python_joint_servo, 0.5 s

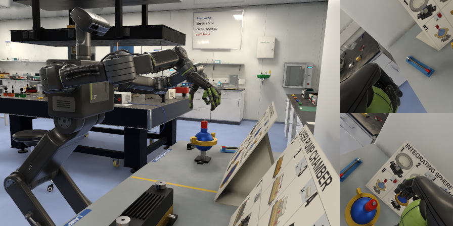R joints 98 17 -82 87 -117 84 -115, 566 0 240, 1 0 -100, 100 8 1, 72, tips 15 3 124, 21 90 125, 3 90 126, -13 91 121, -27 91 109. L joints 72 55 -54 95 67 -77 23, 566 301 190, -1 -1 -100, -98 18 1, 0, tips 21 -44 80, 17 -48 125, 6 -44 75, -10 -40 67, -22 -39 60. Torso joints 378. Base. Camera 735 -1071 379, -27 95 -16, 96 28 2
right.servo_j([1.707, 0.296, -1.436, 1.515, -2.044, 1.466, -2.009])
right.gripper.move(0.072)
right.move_thumb(0.015, 0.003, 0.124)
right.move_index(0.021, 0.090, 0.125)
right.move_middle(0.003, 0.090, 0.126)
right.move_ring(-0.013, 0.091, 0.121)
right.move_little(-0.027, 0.091, 0.109)
left.servo_j([1.254, 0.968, -0.949, 1.650, 1.166, -1.346, 0.397])
left.gripper.move(0.000)
left.move_thumb(0.021, -0.044, 0.080)
left.move_index(0.017, -0.048, 0.125)
left.move_middle(0.006, -0.044, 0.075)
left.move_ring(-0.010, -0.040, 0.067)
left.move_little(-0.022, -0.039, 0.060)
torso.move(0.378)
base.move(0.000, 0.000, 0.000)

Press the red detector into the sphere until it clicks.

right.servo_j([1.718, 0.502, -1.408, 1.650, -1.992, 1.469, -2.086])
right.gripper.move(0.073)
right.move_index(0.021, 0.091, 0.125)
right.move_middle(0.004, 0.090, 0.126)
right.move_ring(-0.013, 0.092, 0.121)
right.move_little(-0.027, 0.093, 0.108)
left.servo_j([1.253, 0.969, -0.949, 1.647, 1.168, -1.344, 0.393])
left.move_thumb(0.021, -0.044, 0.081)
